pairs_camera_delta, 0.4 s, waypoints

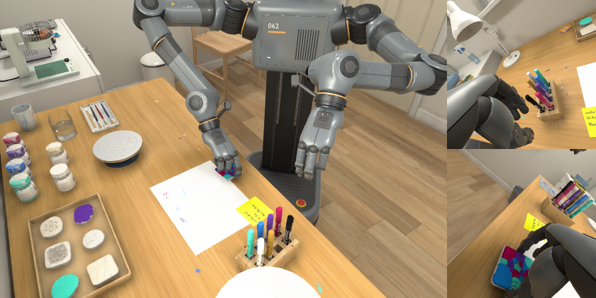R 11 62 1002, 5 77 63, 51 52 -68, 39, tips 16 9 123, 27 84 125, 6 45 63, -14 42 56. L 188 40 733, 3 80 60, 42 -55 72, 23, tips 17 -27 123, 25 -66 125, 6 -66 124, -13 -40 66. Camera 708, -3 -77 -64

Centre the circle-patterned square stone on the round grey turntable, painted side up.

R: position x=+0 y=-5 z=-4 rotation rx=+0.1 ry=+0.0 rz=+0.5 grip=-15 thumb thumb_x=+3 thumb_y=+13 thumb_z=+0 index index_x=-1 index_y=-11 index_z=-1 middle middle_x=+0 middle_y=+0 middle_z=+0 ring ring_x=+0 ring_y=+1 ring_z=+0 | L: position x=-1 y=+0 z=+0 rotation rx=+0.3 ry=-0.3 rz=+0.3 grip=+1 thumb thumb_x=+0 thumb_y=+1 thumb_z=+0 index index_x=+0 index_y=-1 index_z=+0 middle middle_x=+0 middle_y=-1 middle_z=+0 ring ring_x=+0 ring_y=-1 ring_z=-1
